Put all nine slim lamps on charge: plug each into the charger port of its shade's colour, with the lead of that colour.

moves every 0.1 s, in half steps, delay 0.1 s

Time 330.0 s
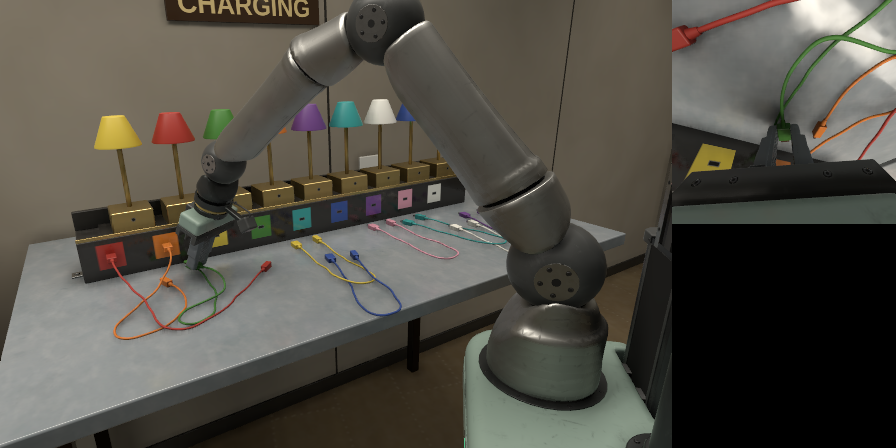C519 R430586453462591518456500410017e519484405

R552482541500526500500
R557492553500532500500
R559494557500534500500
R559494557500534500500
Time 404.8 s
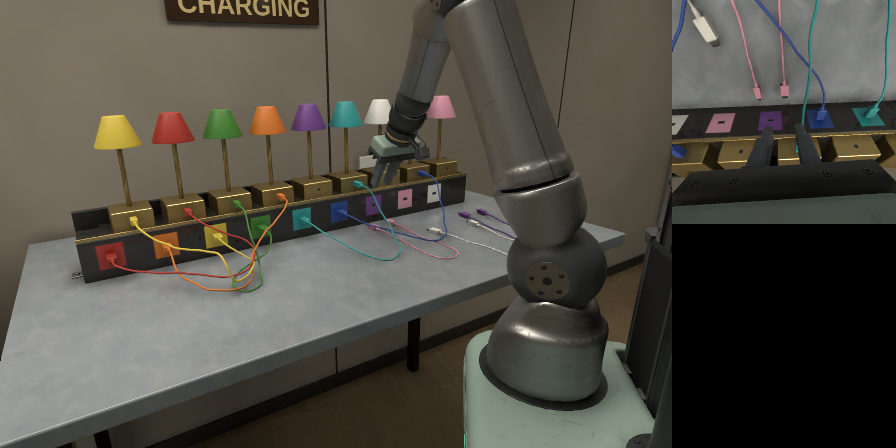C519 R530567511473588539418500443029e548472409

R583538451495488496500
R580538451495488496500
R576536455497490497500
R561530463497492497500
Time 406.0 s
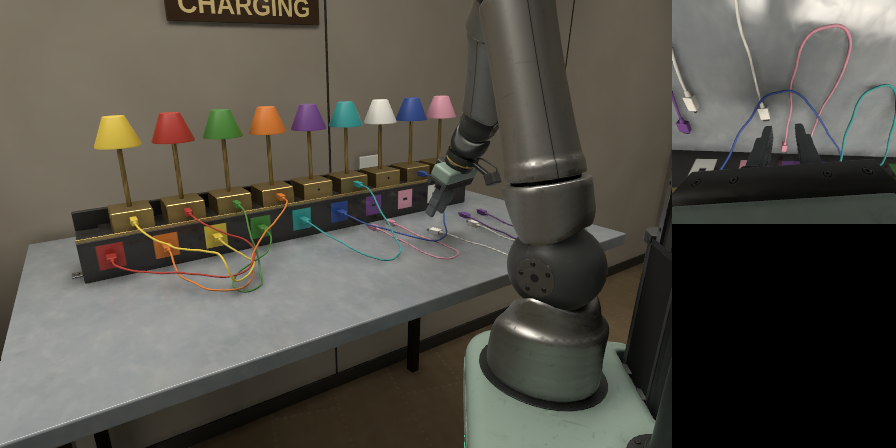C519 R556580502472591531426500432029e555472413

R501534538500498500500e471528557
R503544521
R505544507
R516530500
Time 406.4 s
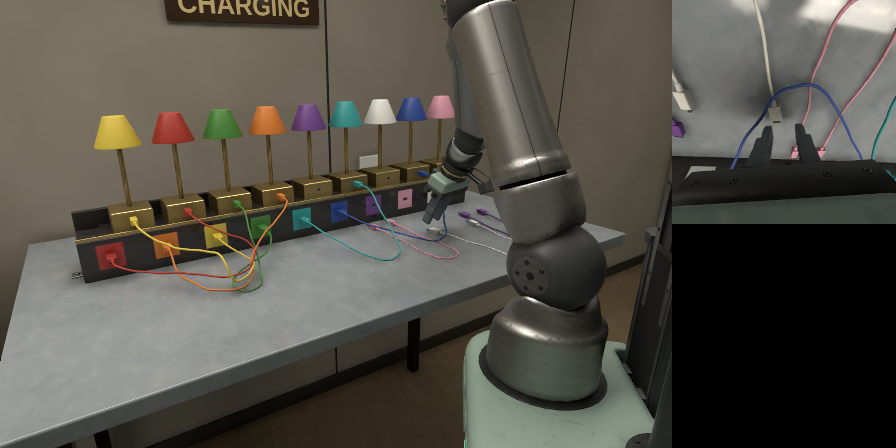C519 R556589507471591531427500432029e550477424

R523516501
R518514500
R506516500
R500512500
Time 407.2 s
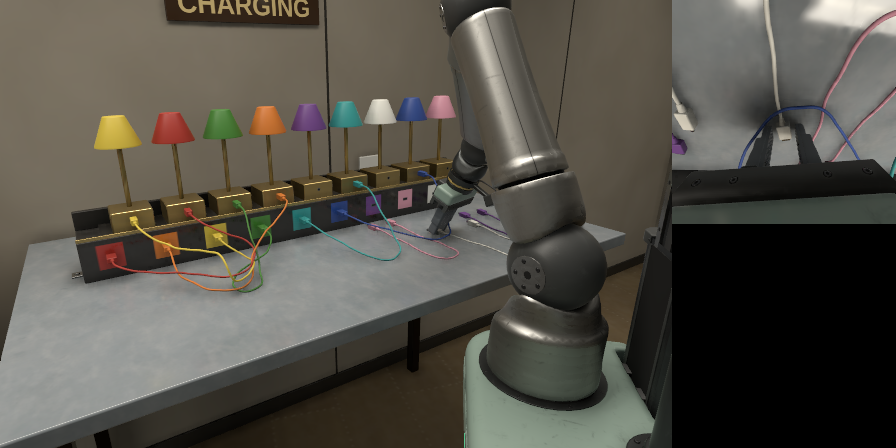C519 R559593507471591531427500432029e551479427

hold
hold
R497498500
R490494499
R482488500
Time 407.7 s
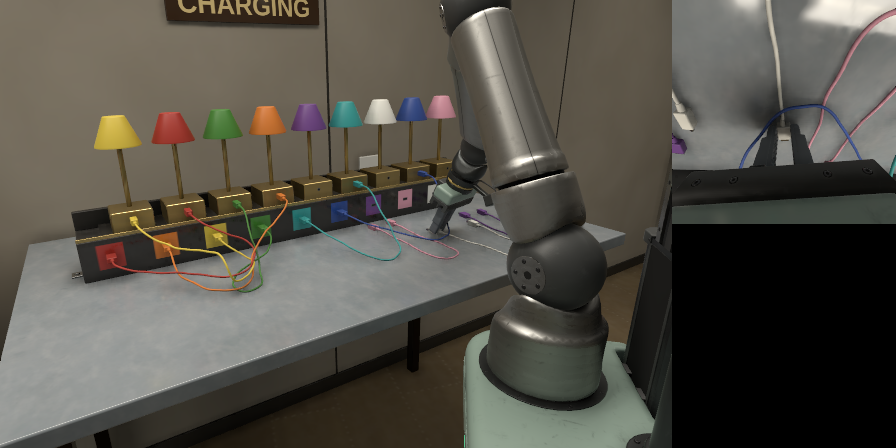C519 R558593507471591531427500432017e551479426

R483470501
R490450505
R506438527500504500500
R522436551500508500500
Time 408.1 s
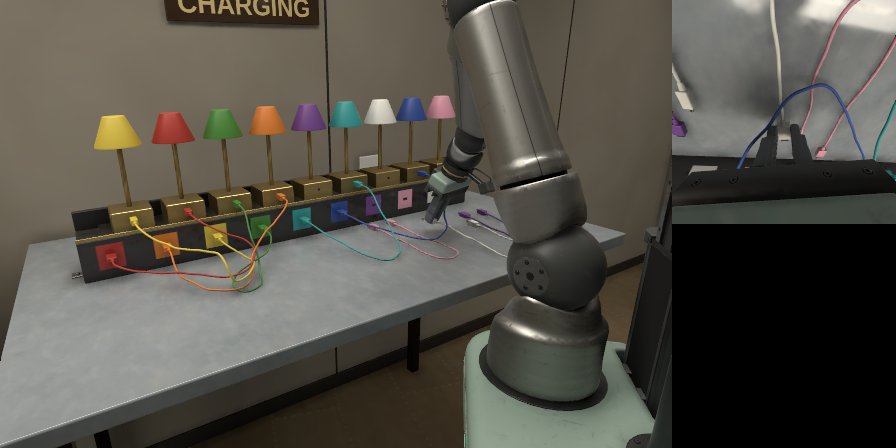C519 R557583510472591531426500433017e551476422

R531442567500510500500
R536446577500512500500
R538450581500514500500e489528546
R538452581502514501500e491532550
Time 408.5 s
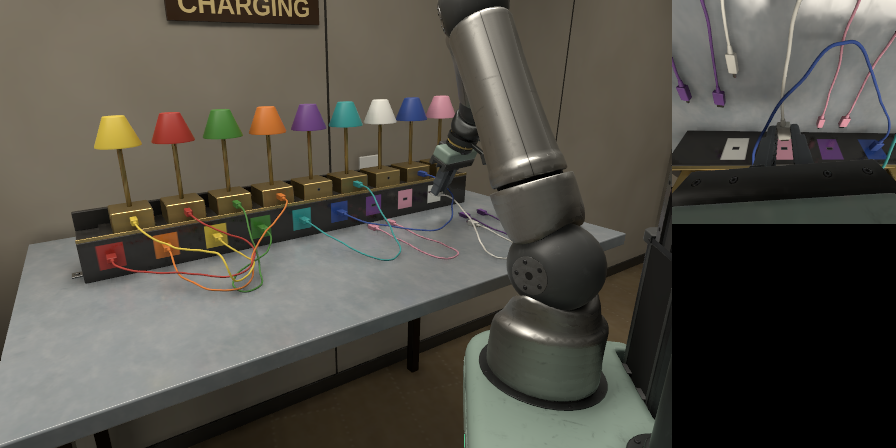C519 R563571524474591533421500438017e550479426

R538458581502514501500
R538474578500514500500
R528522562501510498500
R518566543503506500500
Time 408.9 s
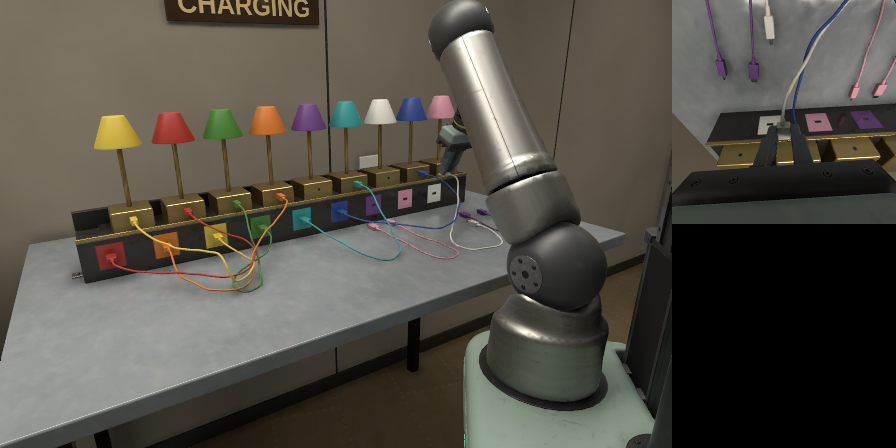C519 R572567542478591535415500447017e550489442

R513578527502506501500
R507568519
R497546519
R493526520
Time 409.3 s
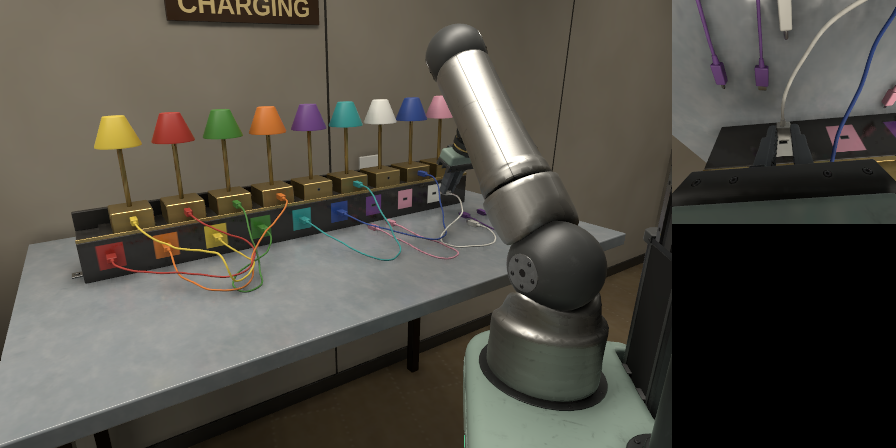C519 R573581548478591536414500450017e551496450

R494512513
hold
hold
R496498510
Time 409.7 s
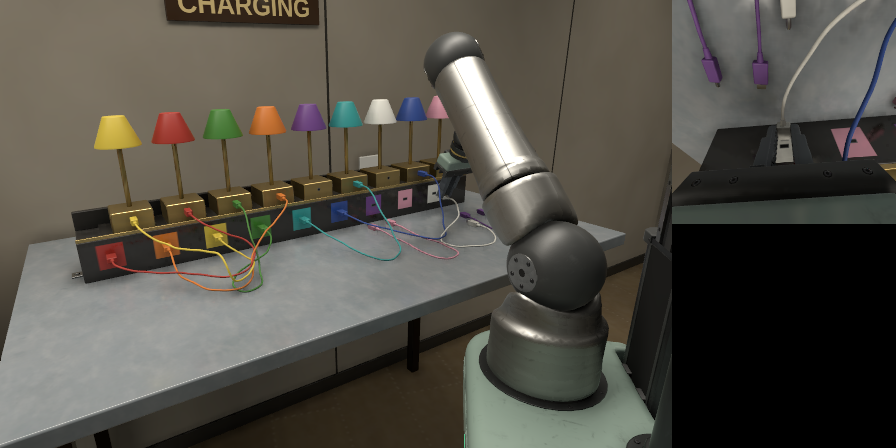C519 R573583550479591536414500450017e551498451

R494498519
R491498519
R491498516
R492500515
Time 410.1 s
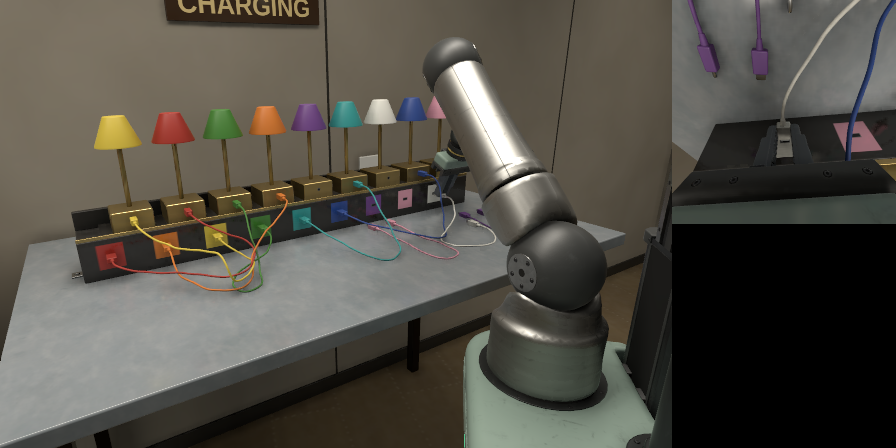C519 R571582553479591536414500450017e550500453

R491500516
R488500519
R486500522
hold
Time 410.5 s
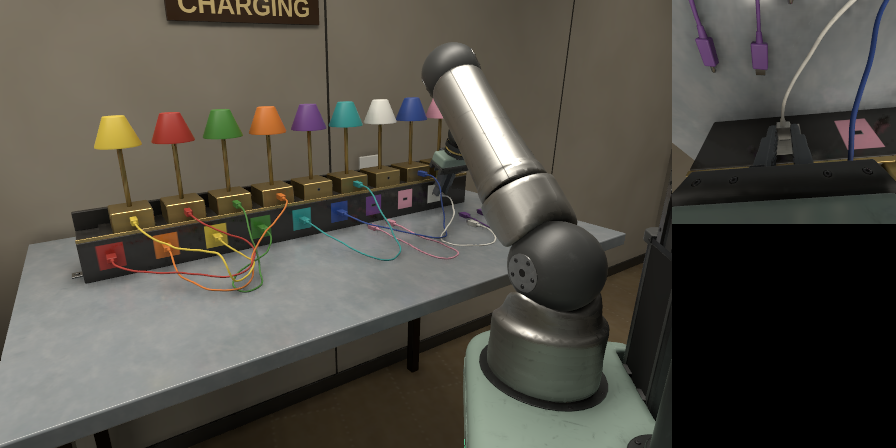C519 R571582554479592534414499449017e550502455

hold
hold
hold
R493500508
R499500502506500502514
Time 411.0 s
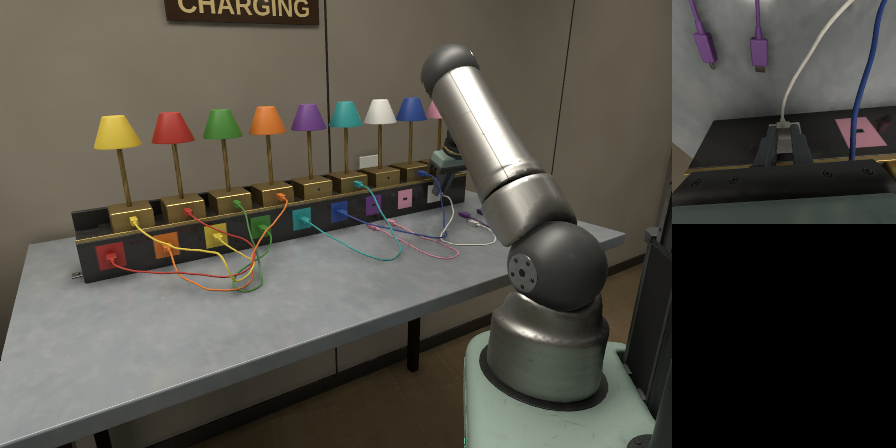C519 R570582555479592535414500449017e550502455

R498500499e494496495
hold
hold
R501496498
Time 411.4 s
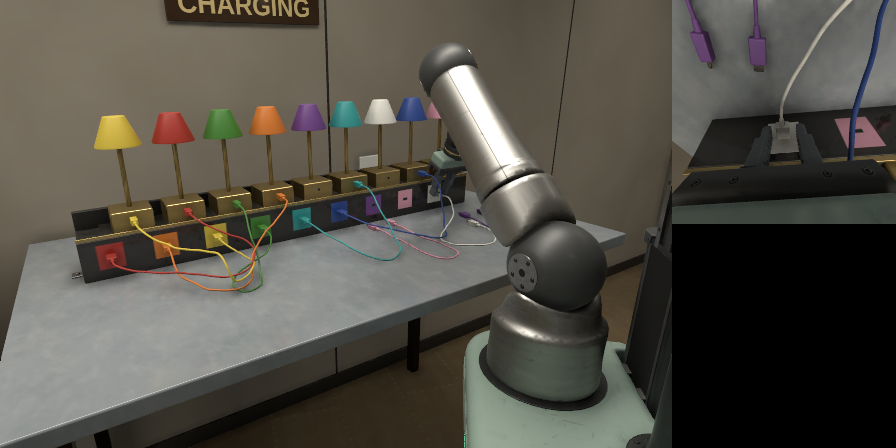C519 R570582555479591537414500449031e549502454

R506482490
R514470475500500500493
R525480447
R533502426
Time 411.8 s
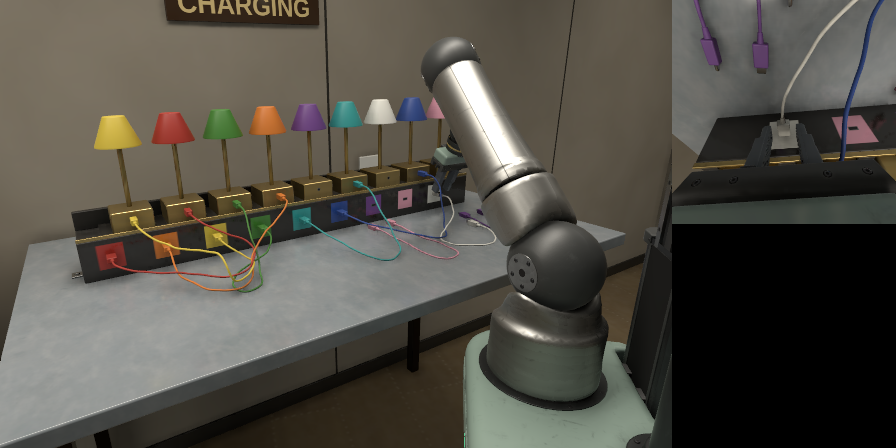C519 R572579552479590537414500450024e550499452

R538514414
R537518413
R537518415
R536516420498498499500
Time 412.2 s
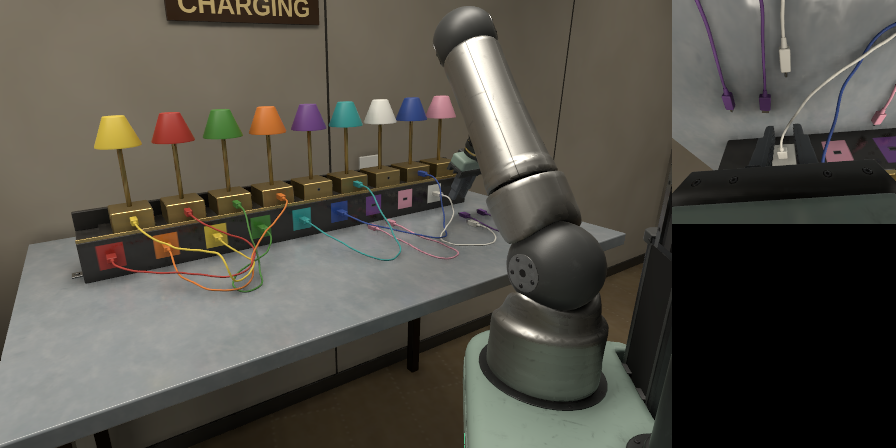C519 R580581532478590537414500449024e554486439

R528512437
R518508458e505488483
R508506478
hold
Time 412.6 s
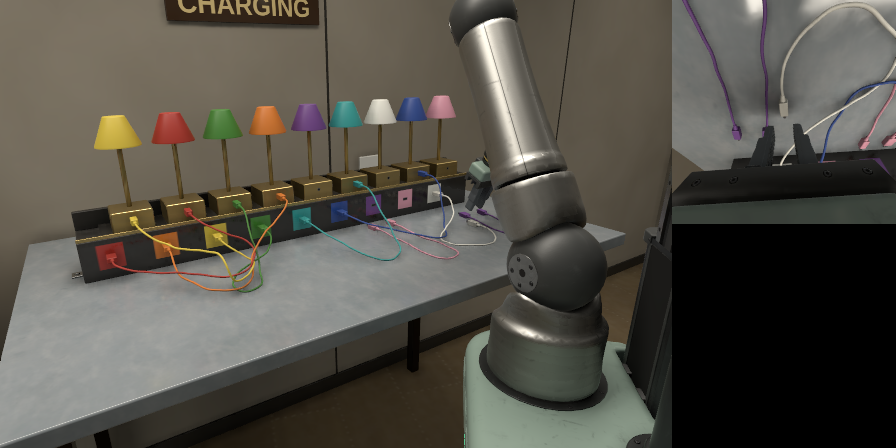C519 R586583520478590537414500449024e557482434

hold
hold
R502520501500502500500
R502540501500504500500
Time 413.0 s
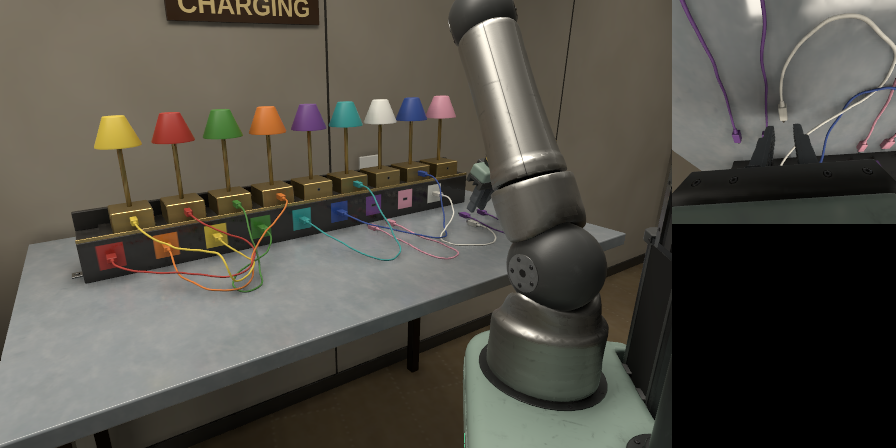C519 R586584520479591537414500449024e556483435

R499544502
R500534500
R500520500
hold
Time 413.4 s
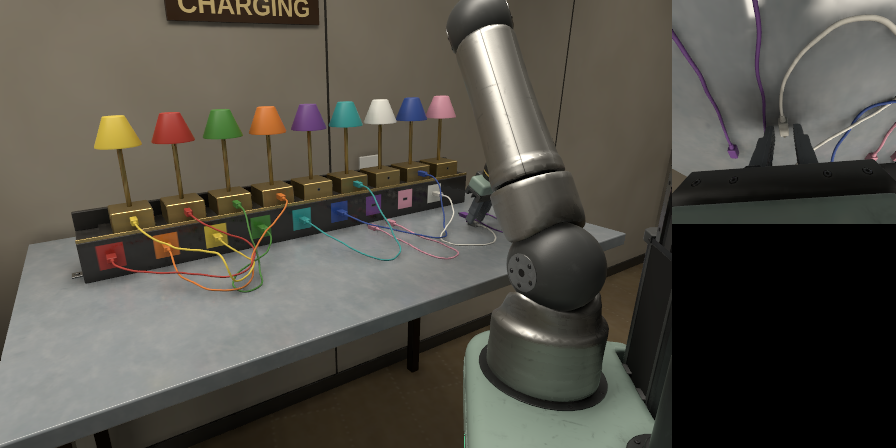C519 R586592520479591537413500450024e557485438

hold
R500500500500500500476
hold
hold
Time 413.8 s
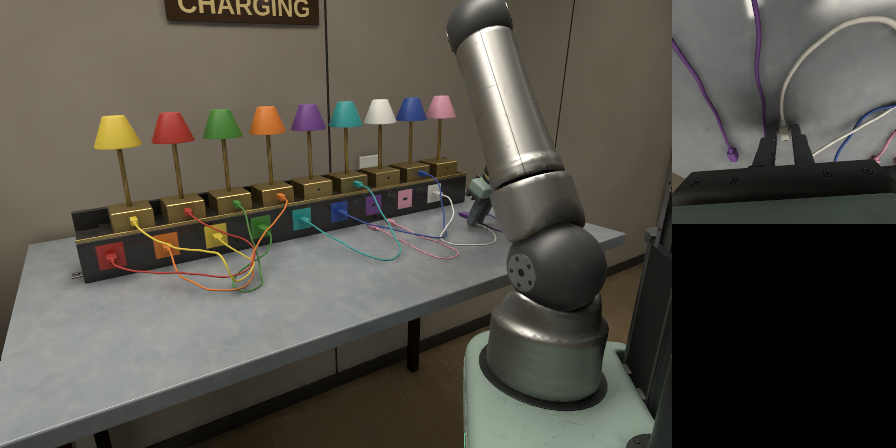C519 R586593520479591537413500450012e557485439

hold
R499496502
R497474500
R493450502
R472432505
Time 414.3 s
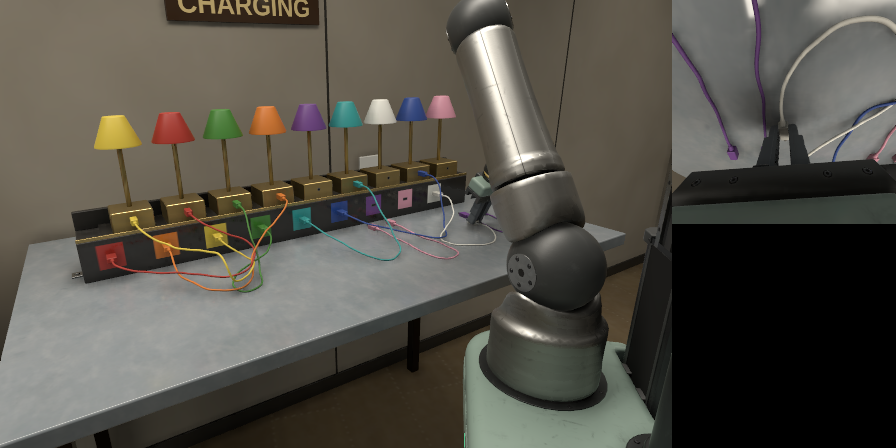C519 R586589520479591537413500450012e556483436

R447426509
R431428512
R423436515e468488464
R413454517e463494475
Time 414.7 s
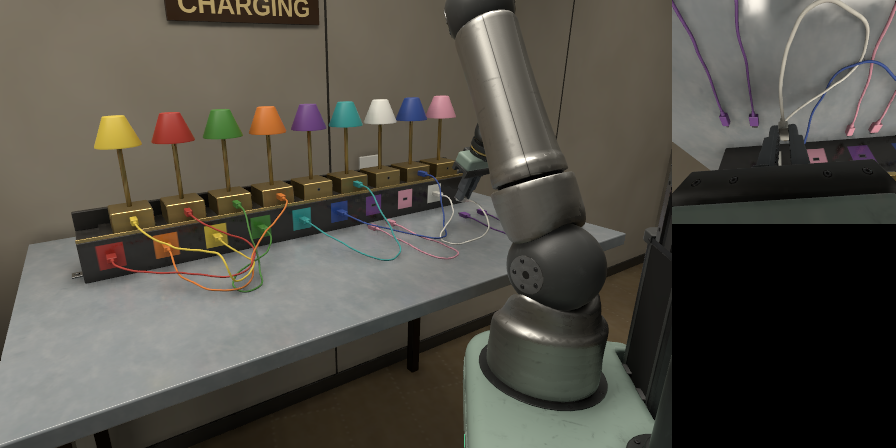C519 R574573522479591537413500450012e551479426

R405474518e464500484
R401484519e464506490
R402488518e464510492
R415490516e466510497
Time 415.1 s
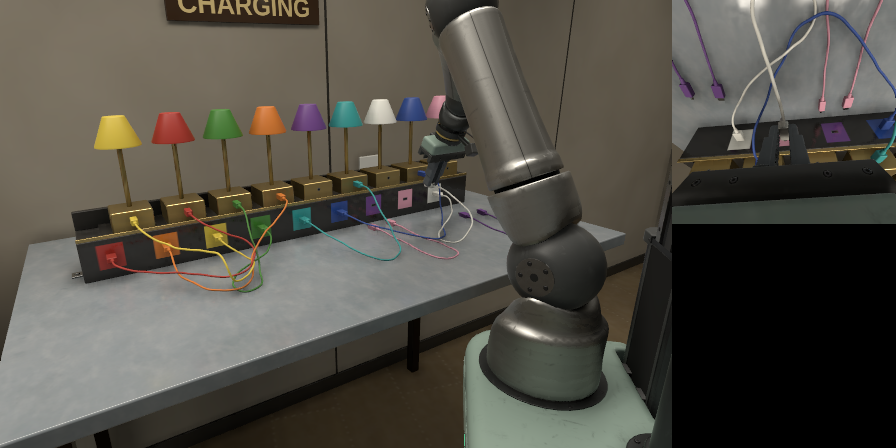C519 R552567526479591537413500450012e542480423

R433492516
R453498517
R470504519
R485504514
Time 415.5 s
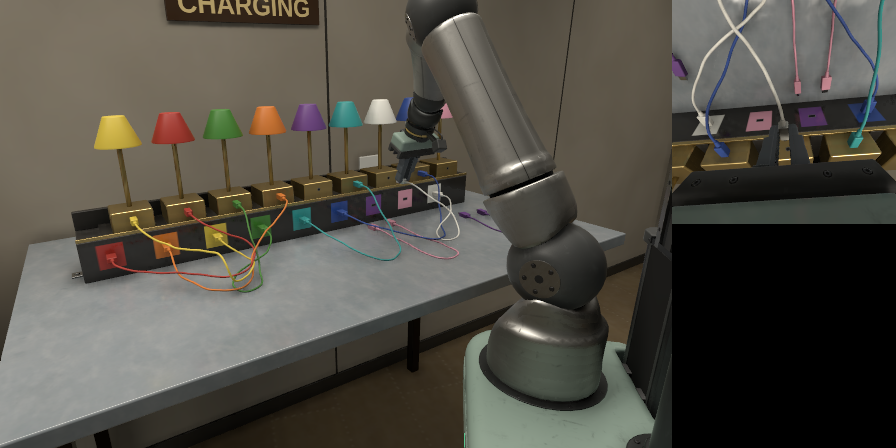C519 R539566530479591537413500450012e537482425

hold
hold
hold
R499500510
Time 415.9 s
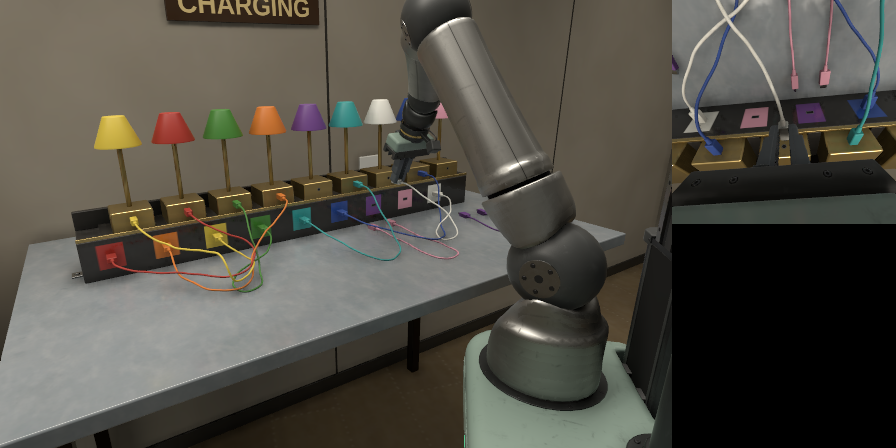C519 R538567531479591537413500450012e537483425

R496498520
R493500520
R492500515
R491500513
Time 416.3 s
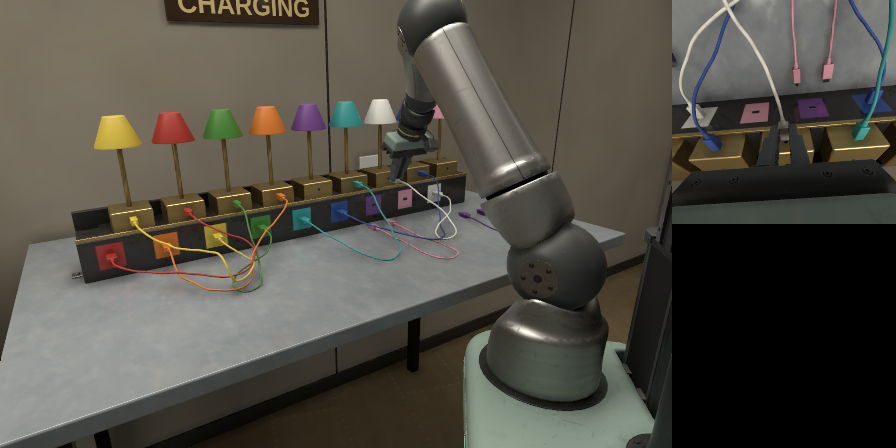C519 R537566535479591537413500450012e536485428

R492500515
R491500516
R490500518
hold
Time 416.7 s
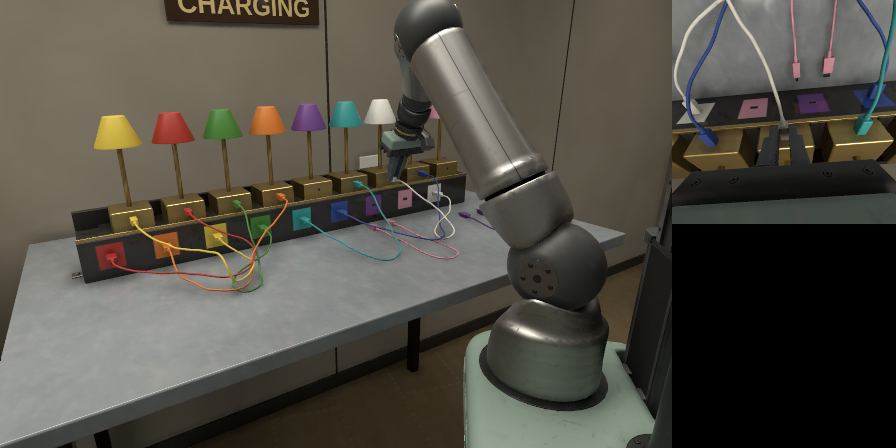C519 R535566537479591536413500450012e535486430

R494500510
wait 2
R498500506
R500500503503498503514
R500500500
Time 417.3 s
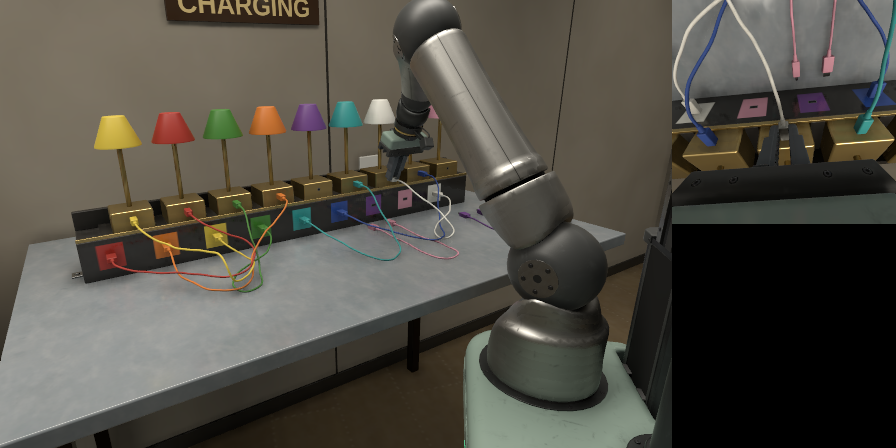C519 R535566537479591536413500450012e535487430

hold
R500500500
R500498500
R504484493
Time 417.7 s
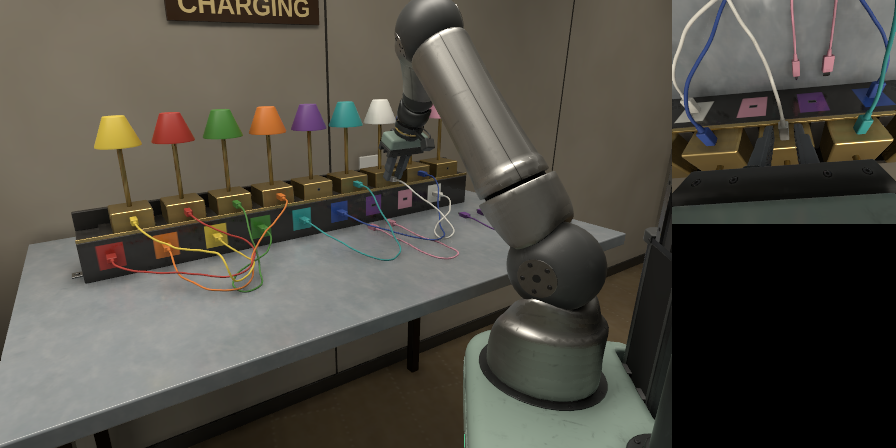C519 R535566537478591536414500450026e536486430

R503472481500500500503
R488476463
R467486447
R458494439501498498500e493476444
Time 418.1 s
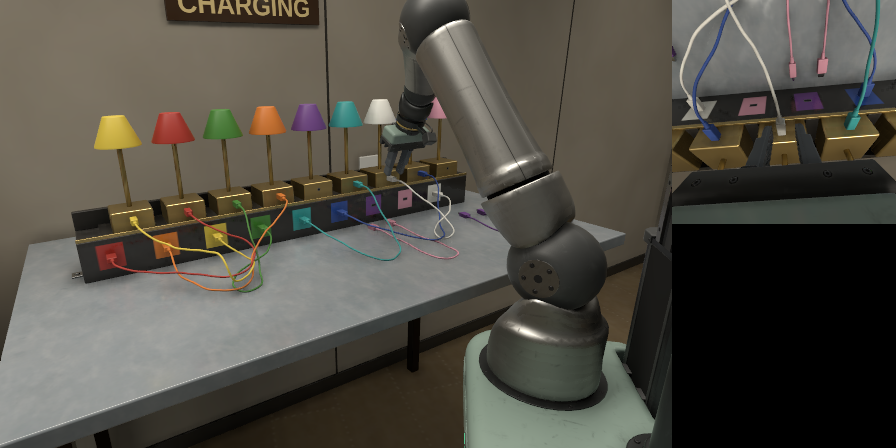C519 R535562533478591536414499450029e537483425

R459500443
R467504455498498499500
R478502470
R489502485
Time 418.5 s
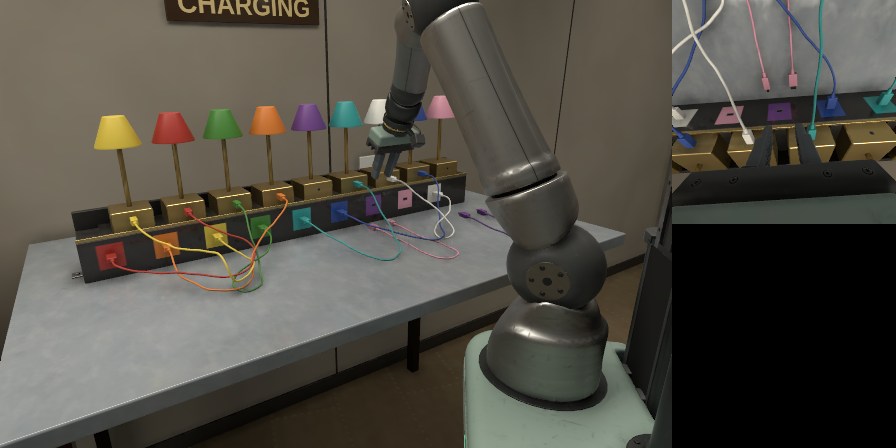C519 R525562520478591536414500448029e536478413

hold
hold
R502524501503500503500
R500550503508498507500
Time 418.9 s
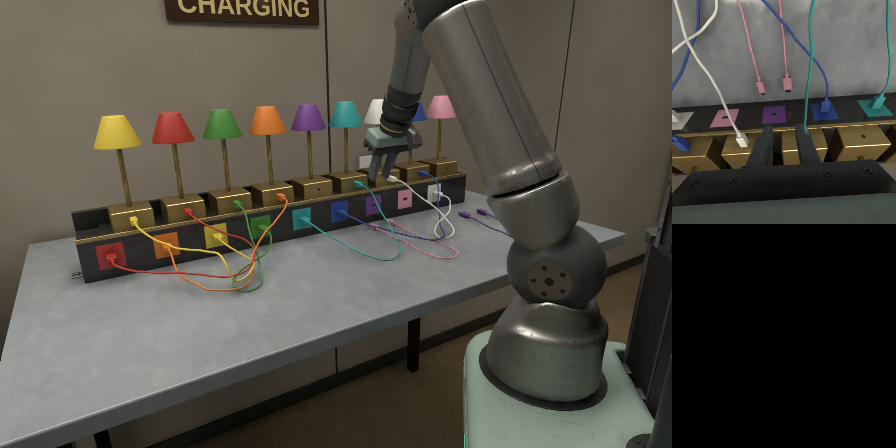C519 R524562519478590537414500448029e537478413

R502562504510498506500
R502562501510498506500
R502564501509498505500
R500562503509500505500
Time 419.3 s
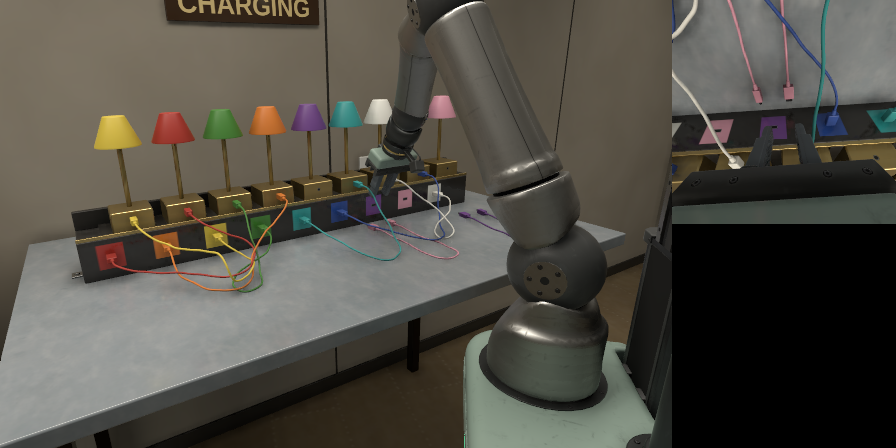C519 R525576519473586542415500447029e539479418

R499554502509500505500
R497542497507498504500
R490534494
R482528490e491506508
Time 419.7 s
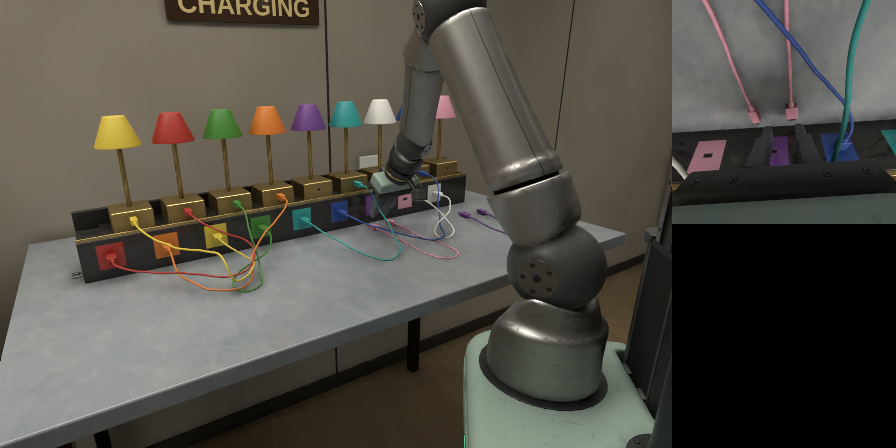C519 R524587519470583547416500446029e541480423

R488524492e489508506
R495520496e495506509
R498514499
hold
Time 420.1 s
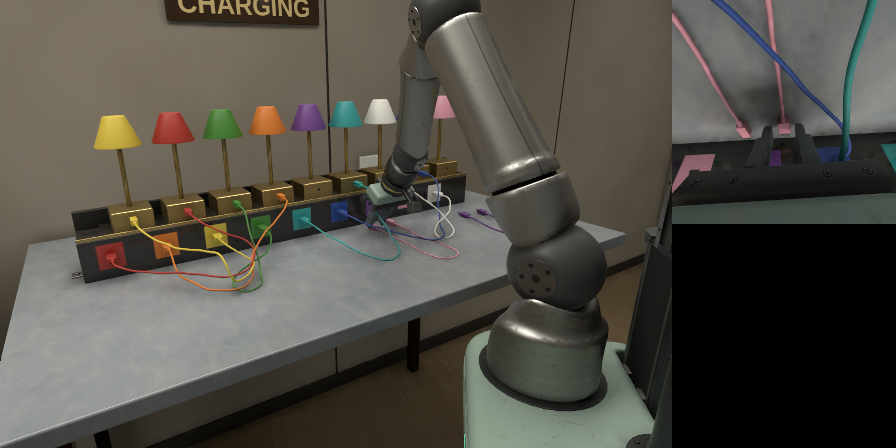C519 R522592518470583547416500446029e540481424

hold
R502500501500500500471
hold
R500500500
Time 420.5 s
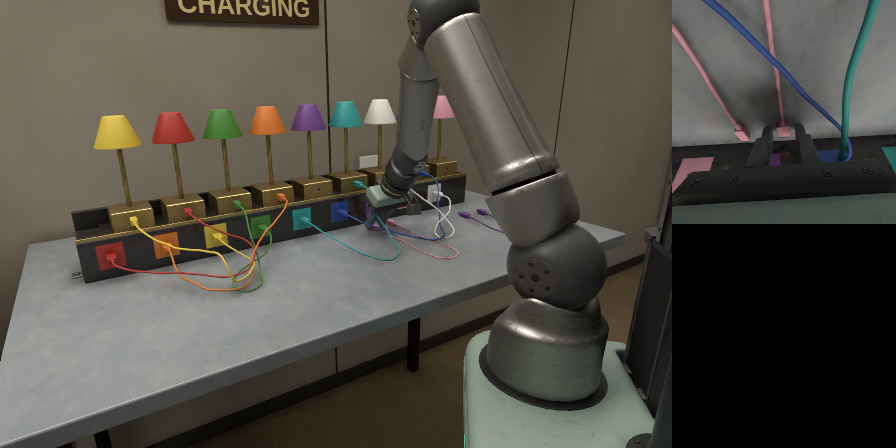C519 R522593518470583547416500446017e540481425

hold
R502498501
R509494505
R519488506
R525476493
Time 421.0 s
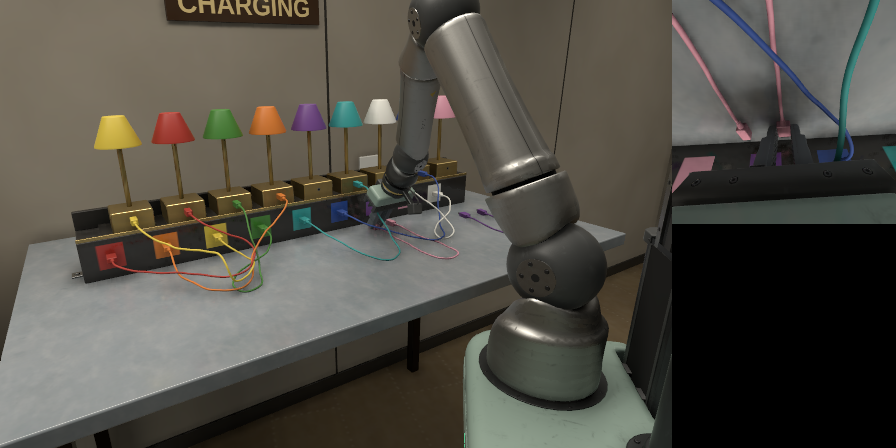C519 R523592518470583547416500446017e540481425

R525460477
R523438480
R521420494
R519408506500502500500
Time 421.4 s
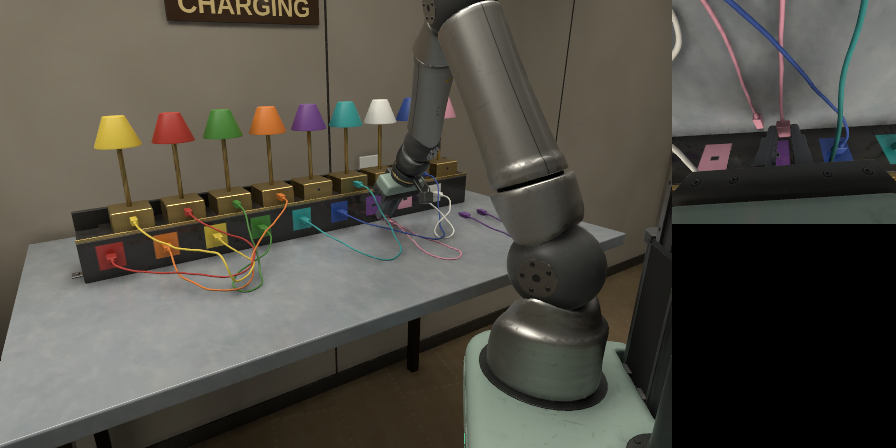C519 R529581515470583547416500446017e546475415

R522406514
R533422529500502500500
R550444544
R565482557500502500500
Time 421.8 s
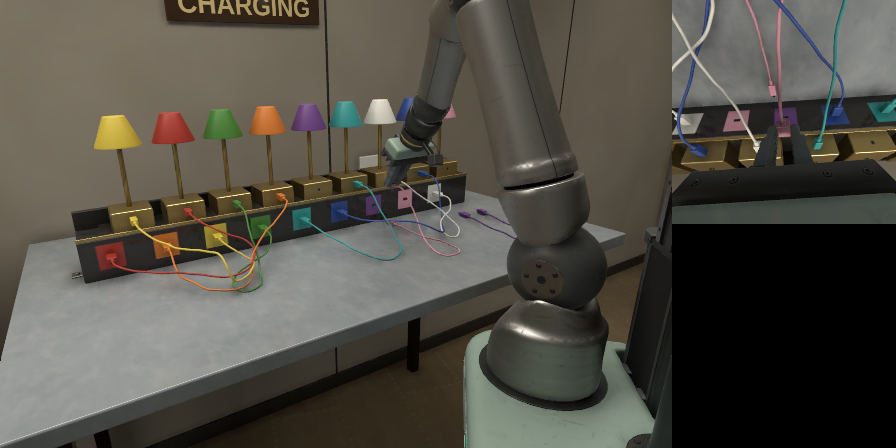C519 R535562520471583548415500448017e549473412

R571516562500504500500
R559550554500504500500e489534570
R544572538e491534564
R524578521e496528553
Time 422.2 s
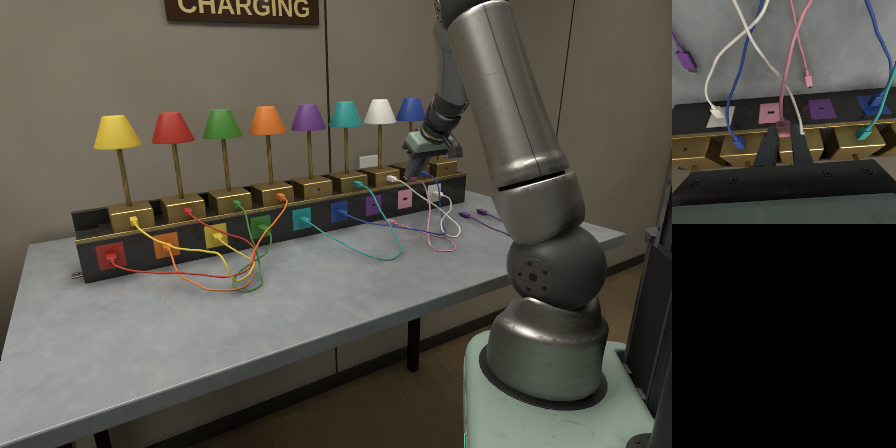C519 R549568532472583548414500449017e547480427

R509572511e497524540
R497552513
R493530517
R494512510
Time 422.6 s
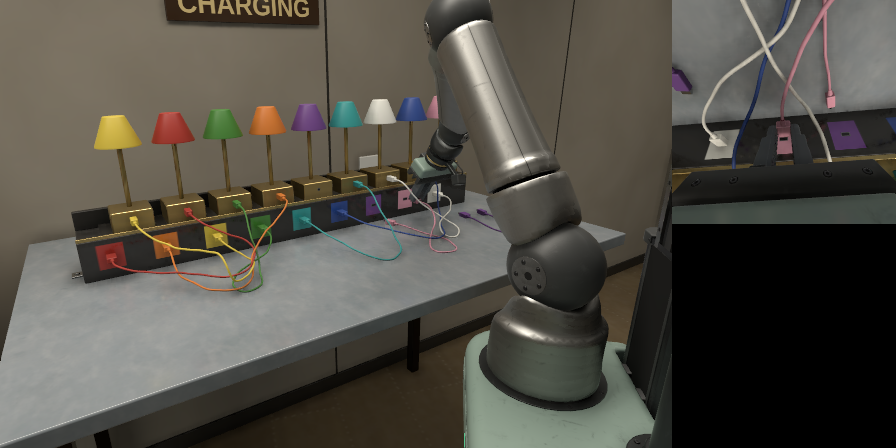C519 R551582536472583548414500449017e546485434

R497504503
hold
hold
R496496510
